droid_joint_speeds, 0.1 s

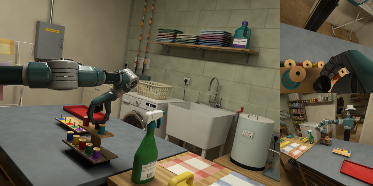R joints 100 38 -106 47 129 -115 -132, 566 -287 161, 0 1 -100, -83 56 0, 26, tips 16 27 124, 24 67 125, 6 67 125, -10 43 56, -22 42 51. Torso joints 677. Base. Camera -44 -1072 454, 72 68 -15, 69 -71 15

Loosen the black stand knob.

[0.02, 0.32, 0.15, 0.28, 0.26, 0.45, 1.01, 0.88, 0.014, -0.051, 0.010, 0.005, 0.031, 0.006, 0.000, 0.040, 0.010, 0.000, 0.000, 0.000, 0.000, 0.000, 0.000, 0.000, 0.000, 0.000, 0.00]
